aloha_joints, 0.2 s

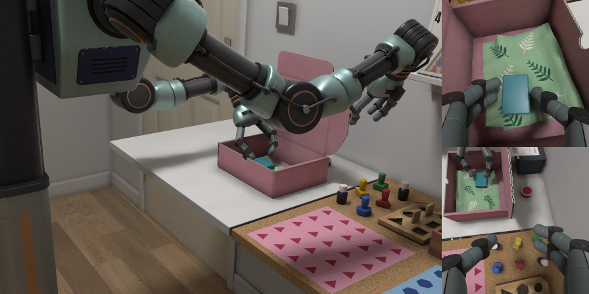R joints 50 12 65 43 -106 9, 662 -219 217, 14 52 -84, 99 -8 12, 50, tips 0 -34 146, 12 33 146, -12 33 147. L joints 29 -5 68 34 -94 -7, 570 49 51, 0 -63 -78, -98 17 -13, 44, tips 0 31 145, 12 -28 146, -12 -32 147. Torso joints 742. Base. Camera -291 -974 561, 54 77 -35, 82 -57 3
[0.503, -0.089, 1.191, 0.600, -1.644, -0.115, 0.35, 0.000, 0.031, 0.145, 0.012, -0.028, 0.146, -0.012, -0.032, 0.147, 0.867, 0.215, 1.127, 0.742, -1.846, 0.150, 0.40, 0.000, -0.034, 0.146, 0.012, 0.033, 0.146, -0.012, 0.033, 0.147, 0.742, 0.000, 0.000, 0.000]

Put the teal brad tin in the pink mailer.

[0.508, -0.098, 1.296, 0.554, -1.749, -0.029, 0.47, 0.000, 0.039, 0.145, 0.012, -0.038, 0.146, -0.012, -0.038, 0.147, 0.867, 0.215, 1.127, 0.742, -1.846, 0.150, 0.40, 0.000, -0.034, 0.146, 0.012, 0.033, 0.146, -0.012, 0.033, 0.147, 0.742, 0.000, 0.000, 0.000]
